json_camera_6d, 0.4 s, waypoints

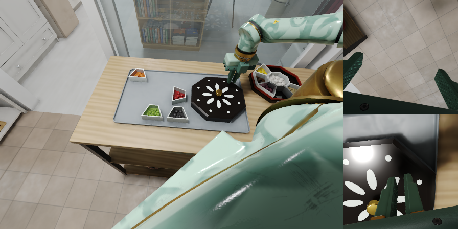R 260 -149 648, 1 53 85, 100 -4 2, 12. L -458 331 299, 0 53 85, -76 55 -34, 110. Base. Camera 550, 0 -53 -85
{"right": {"position": [0.260, -0.149, 0.648], "rotation": [-0.046, -0.848, 0.528, 0.999, -0.044, 0.017], "gripper": 0.012}, "left": {"position": [-0.458, 0.331, 0.299], "rotation": [0.650, 0.646, -0.401, -0.760, 0.551, -0.343], "gripper": 0.110}, "base": [0.000, 0.000, 0.000]}

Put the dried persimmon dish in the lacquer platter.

{"right": {"position": [0.140, -0.164, 0.657], "rotation": [0.427, -0.766, 0.481, 0.904, 0.360, -0.230], "gripper": 0.012}, "left": {"position": [-0.458, 0.331, 0.299], "rotation": [0.650, 0.646, -0.401, -0.760, 0.552, -0.343], "gripper": 0.110}, "base": [0.000, 0.000, 0.000]}
